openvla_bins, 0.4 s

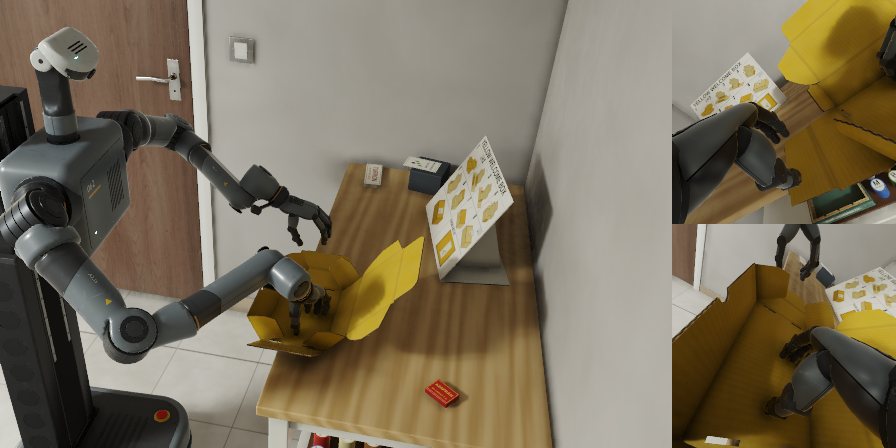R -78 232 1649, -4 85 53, 41 -47 78, 69, tips 16 5 124, 27 87 125, 6 93 124, -17 94 121. L -66 43 1853, 23 85 48, -97 13 23, 53, tips 17 -12 124, 27 -81 125, 6 -82 125, -16 -82 121. Base. Camera 1870, 6 -85 -53

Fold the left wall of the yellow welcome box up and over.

128 128 128 128 128 128 205 128 126 128 128 129 128 128 128 128 128 128 128 120 133 148 126 134 102 193 128 138 128 129 118 128 128 119 128 127 118 128 128 128 128
